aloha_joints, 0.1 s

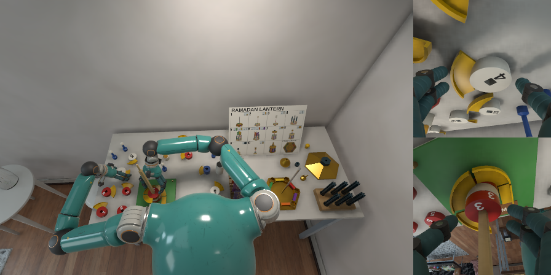R joints 117 3 -69 77 107 -85 -155, 274 236 109, -40 12 -91, -30 -95 0, 64, tips 0 -40 145, 12 40 146, -12 40 147. L joints 1 68 30 117 -98 76 71, 410 441 27, 35 -24 -91, 57 82 0, 88, tips 0 53 145, 12 -52 147, -12 -52 147. Torso joints 377. Base. Camera -141 -16 1112, 57 -2 -82, -6 -100 -1
[0.015, 1.193, 0.519, 2.039, -1.719, 1.335, 1.231, 0.70, 0.000, 0.053, 0.145, 0.012, -0.052, 0.147, -0.012, -0.052, 0.147, 2.042, 0.060, -1.200, 1.347, 1.860, -1.480, -2.703, 0.50, 0.000, -0.040, 0.145, 0.012, 0.040, 0.146, -0.012, 0.040, 0.147, 0.377, 0.000, 0.000, 0.000]

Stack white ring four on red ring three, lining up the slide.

[0.014, 1.195, 0.526, 2.042, -1.715, 1.338, 1.234, 0.73, 0.000, 0.055, 0.145, 0.012, -0.054, 0.146, -0.012, -0.054, 0.146, 2.082, 0.203, -1.171, 1.464, 1.887, -1.429, -2.464, 0.52, 0.000, -0.041, 0.145, 0.012, 0.041, 0.146, -0.012, 0.041, 0.147, 0.375, 0.000, 0.000, 0.000]
